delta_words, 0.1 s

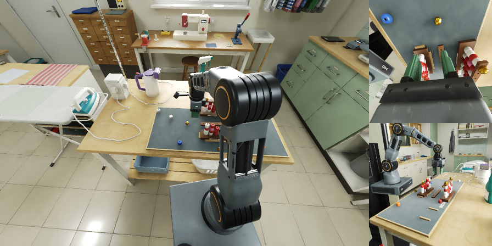R 57 515 499, 0 100 0, 6 0 100, 44. Base. Camera 672, 0 77 63, 100 0 0

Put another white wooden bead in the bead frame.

R left 48 down 27 away 27 tipaway 0 B500500500
